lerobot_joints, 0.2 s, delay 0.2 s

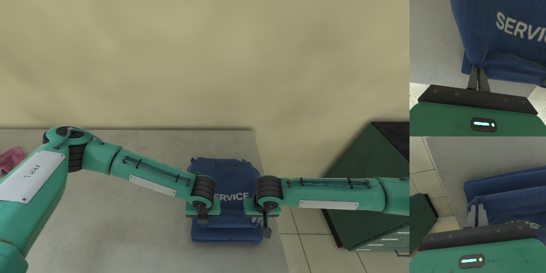R joints 58 48 -98 123 54 -76 -100, 386 -188 921, 0 0 -100, -1 100 0, 5. L joints 72 17 -112 112 63 -72 102, 385 4 924, 0 -1 -100, 0 -100 1, 4. Torso joints 822. Base. Head 0 46. Camera 137 -1 1614, 69 0 -72, 0 -100 0
{"right_j1.pos": 58.4, "right_j2.pos": 48.2, "right_j3.pos": -98.5, "right_j4.pos": 122.7, "right_j5.pos": 53.7, "right_j6.pos": -76.2, "right_j7.pos": -99.5, "right_grip.pos": 4, "left_j1.pos": 72.0, "left_j2.pos": 17.4, "left_j3.pos": -112.2, "left_j4.pos": 111.5, "left_j5.pos": 62.5, "left_j6.pos": -71.9, "left_j7.pos": 101.8, "left_grip.pos": 4, "t1.pos": 821.8, "forward.pos": 0.0, "left.pos": 0.0, "turn_left.pos": 0.0, "pan.pos": -0.1, "tilt.pos": 45.8}

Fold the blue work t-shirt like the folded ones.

{"right_j1.pos": 56.1, "right_j2.pos": 47.9, "right_j3.pos": -99.8, "right_j4.pos": 122.3, "right_j5.pos": 50.6, "right_j6.pos": -75.0, "right_j7.pos": -98.4, "right_grip.pos": 2, "left_j1.pos": 69.7, "left_j2.pos": 16.9, "left_j3.pos": -113.5, "left_j4.pos": 111.2, "left_j5.pos": 59.7, "left_j6.pos": -71.3, "left_j7.pos": 103.3, "left_grip.pos": 1, "t1.pos": 821.7, "forward.pos": 0.0, "left.pos": -0.1, "turn_left.pos": 0.0, "pan.pos": -0.1, "tilt.pos": 45.8}
